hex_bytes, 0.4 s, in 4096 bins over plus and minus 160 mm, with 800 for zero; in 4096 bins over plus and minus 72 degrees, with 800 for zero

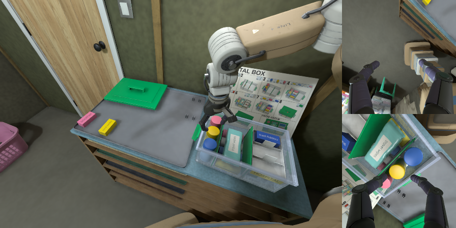R 171 429 352, 16 99 6, -93 17 -32, 53, tips 0 -35 146, 0 35 146. L -440 217 143, 0 100 0, 95 0 31, 91, tips 0 54 146, 0 -53 147. Base. Head -18 46. Camera 601, 0 72 69, 100 0 0

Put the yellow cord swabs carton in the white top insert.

80F7E080B7FC7FE8009238008008008008008007ED82B7F080480380045C8008008008008008008998B880A800800
